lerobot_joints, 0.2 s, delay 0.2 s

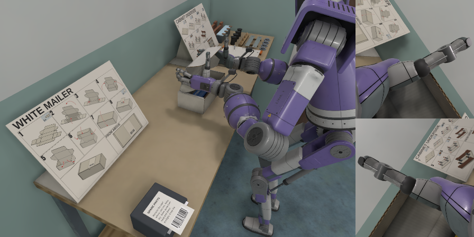R joints 8 9 -20 124 -45 -19 137, 472 -61 975, 70 71 5, 71 -70 1, 83, tips 123 19 42, 24 118 119, 4 116 124, -13 115 119. L joints 35 45 -54 123 120 47 3, 481 72 975, 64 -77 4, -77 -64 -1, 83, tips 123 -19 41, 24 -117 119, 4 -117 124, -13 -115 119. Torso joints 444. Base. Camera 139 931 1455, 34 -70 -63, -90 -43 -1
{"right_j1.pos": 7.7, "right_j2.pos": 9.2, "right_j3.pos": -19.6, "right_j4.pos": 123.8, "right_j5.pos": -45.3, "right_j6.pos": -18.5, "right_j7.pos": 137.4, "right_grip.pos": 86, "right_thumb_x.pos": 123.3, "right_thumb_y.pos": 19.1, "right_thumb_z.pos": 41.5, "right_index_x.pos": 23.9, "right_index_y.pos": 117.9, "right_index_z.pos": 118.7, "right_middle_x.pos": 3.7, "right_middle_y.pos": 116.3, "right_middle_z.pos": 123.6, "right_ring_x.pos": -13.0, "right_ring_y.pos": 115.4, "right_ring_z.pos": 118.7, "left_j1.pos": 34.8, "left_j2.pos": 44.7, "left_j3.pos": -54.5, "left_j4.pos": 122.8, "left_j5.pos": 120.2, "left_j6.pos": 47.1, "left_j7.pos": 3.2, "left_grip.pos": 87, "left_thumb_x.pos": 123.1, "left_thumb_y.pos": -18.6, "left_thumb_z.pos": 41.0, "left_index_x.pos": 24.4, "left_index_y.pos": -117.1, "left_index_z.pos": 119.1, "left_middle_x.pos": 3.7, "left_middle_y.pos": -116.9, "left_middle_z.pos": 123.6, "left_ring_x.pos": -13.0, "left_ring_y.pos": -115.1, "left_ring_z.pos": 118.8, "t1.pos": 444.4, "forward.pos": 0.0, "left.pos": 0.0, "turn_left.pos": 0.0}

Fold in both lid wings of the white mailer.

{"right_j1.pos": 9.7, "right_j2.pos": 28.0, "right_j3.pos": -23.7, "right_j4.pos": 122.7, "right_j5.pos": -32.5, "right_j6.pos": -10.9, "right_j7.pos": 139.9, "right_grip.pos": 73, "right_thumb_x.pos": 123.2, "right_thumb_y.pos": 18.8, "right_thumb_z.pos": 41.6, "right_index_x.pos": 22.0, "right_index_y.pos": 114.1, "right_index_z.pos": 121.1, "right_middle_x.pos": 3.7, "right_middle_y.pos": 115.7, "right_middle_z.pos": 123.7, "right_ring_x.pos": -14.9, "right_ring_y.pos": 113.4, "right_ring_z.pos": 119.4, "left_j1.pos": 33.8, "left_j2.pos": 53.0, "left_j3.pos": -54.1, "left_j4.pos": 120.3, "left_j5.pos": 109.2, "left_j6.pos": 27.8, "left_j7.pos": 19.8, "left_grip.pos": 84, "left_thumb_x.pos": 123.3, "left_thumb_y.pos": -19.0, "left_thumb_z.pos": 40.7, "left_index_x.pos": 22.2, "left_index_y.pos": -114.0, "left_index_z.pos": 121.2, "left_middle_x.pos": 3.7, "left_middle_y.pos": -116.7, "left_middle_z.pos": 124.0, "left_ring_x.pos": -14.1, "left_ring_y.pos": -114.6, "left_ring_z.pos": 118.8, "t1.pos": 443.8, "forward.pos": 0.1, "left.pos": 0.0, "turn_left.pos": 0.0}
